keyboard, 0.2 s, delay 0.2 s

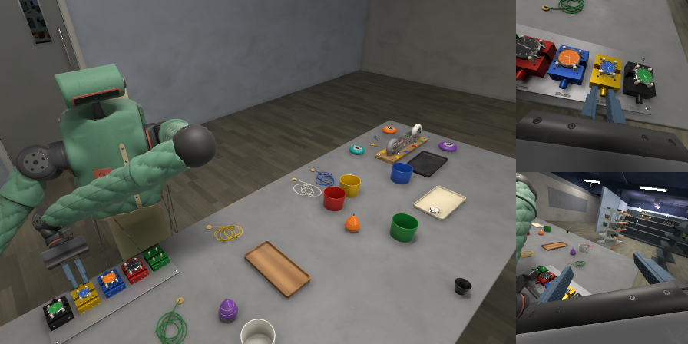R -678 474 493, 94 7 -33, -27 -44 -86, 110. L -538 739 592, 49 66 -58, -76 -1 -65, 17. Base. Camera 768, -2 54 84, 100 4 0

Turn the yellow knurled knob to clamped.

L> a6 s6 x1 B 0 0 0.1
